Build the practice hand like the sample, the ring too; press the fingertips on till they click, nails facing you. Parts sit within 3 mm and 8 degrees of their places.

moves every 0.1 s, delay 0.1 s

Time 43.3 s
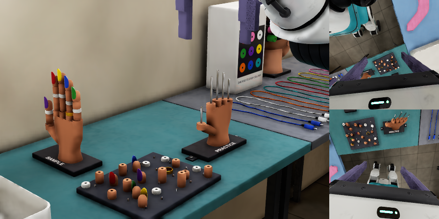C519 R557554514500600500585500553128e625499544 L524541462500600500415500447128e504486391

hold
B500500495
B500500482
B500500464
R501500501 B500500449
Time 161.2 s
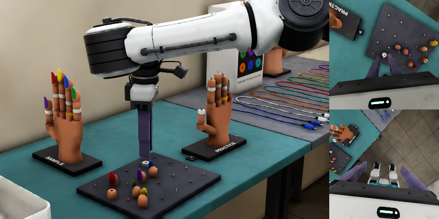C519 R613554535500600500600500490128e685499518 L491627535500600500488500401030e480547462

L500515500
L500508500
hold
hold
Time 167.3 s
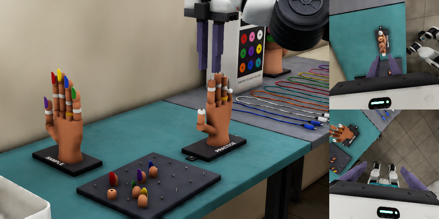C519 R613554535500600500600500490128e685499518 L529583559501600501573500432030e495502496

L467518460499500501500
L468519460
L469519462
L471520464e493584464
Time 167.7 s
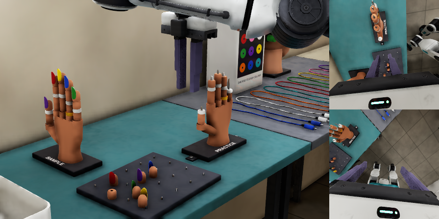C519 R613554535500600500600500490128e685499518 L513592540501600501573500432030e480531472

L470520463e504576465
L467520460e509555460
L466520459e509531454
L465520458e509515451
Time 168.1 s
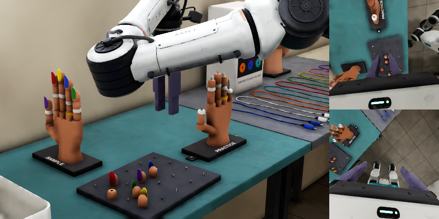C519 R613554535500600500599500490128e685499518 L502599527501600501573500432030e482554460

L465519459e511509452
L466519460e515511456
L466519460e518513461
L467520460e519512464
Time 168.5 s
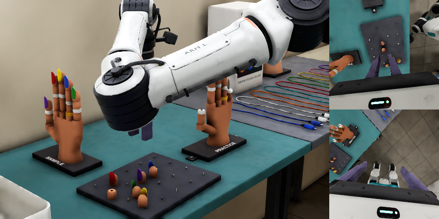C519 R613554535500600500600500490128e685499518 L487608510501600501573500432030e487561439

L471524465
L476528471e518512477
L484526481e514511486
L493520492
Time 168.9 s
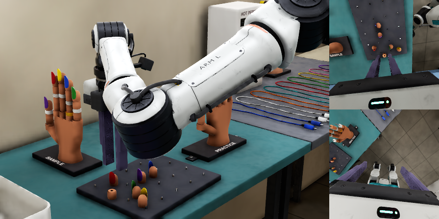C519 R613554535500600500600500490128e685499518 L476618496501600500573500432030e495567426

L498511498
hold
hold
L500505500
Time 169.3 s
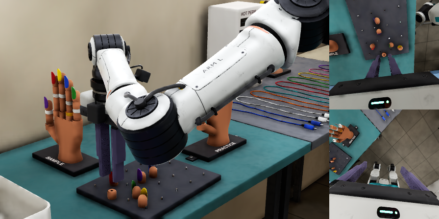C519 R613554535500600500600500490128e685499518 L475622495500600500573500432030e497568424

L500511500
L500516500
L500519500
L500518500
